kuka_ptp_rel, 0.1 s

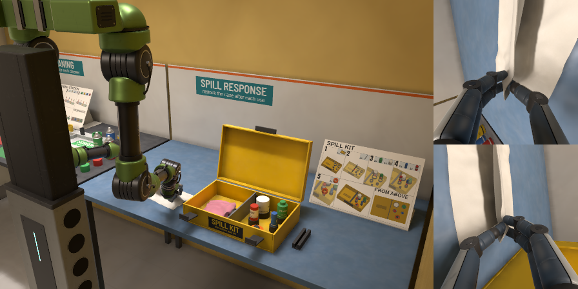R joints -19 -13 92 13 -66 7, 470 -61 876, 75 28 -60, 64 -9 76, 0, tips 0 -6 145, 12 4 146, -12 3 147. L joints -8 -10 92 0 -74 0, 501 160 875, 73 -11 -67, -66 10 -74, 0, tips 0 2 145, 12 -5 147, -12 -6 147. Torso joints 796. Base. Camera -726 -1048 1736, 78 50 -38, 54 -84 -1

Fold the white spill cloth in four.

R: PTP_REL {A1 -0.34, A2 -0.31, A3 -0.13, A4 -0.03, A5 0.50, A6 0.25}
L: PTP_REL {A1 -0.01, A2 -0.46, A3 -0.10, A4 0.00, A5 0.55, A6 0.01}
